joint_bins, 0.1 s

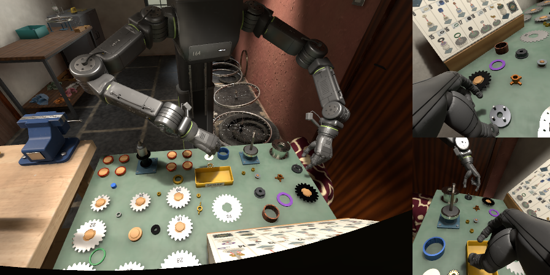R joints 61 56 -83 103 98 -39 -6, 470 -131 931, -26 29 -92, 70 71 3, 12, tips 13 22 104, 12 56 105, 5 36 62, -8 34 55, -18 33 50. L joints 61 42 -85 64 112 -36 -23, 597 208 855, -17 -29 -94, -87 49 0, 32, tips 13 -9 104, 13 -70 105, 5 -37 62, -8 -34 55, -18 -33 50. Torso joints 791. Base. Camera 910 -321 1404, -70 27 -66, 36 93 0

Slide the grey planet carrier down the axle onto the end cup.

128 128 128 128 128 128 128 42 128 128 128 128 128 128 128 128 128 128 128 128 128 128 128 126 126 128 126 128 129 127 103 128 128 128 128 128 128 128 128 128 128 128 128 128 128 128 128 128 128 128
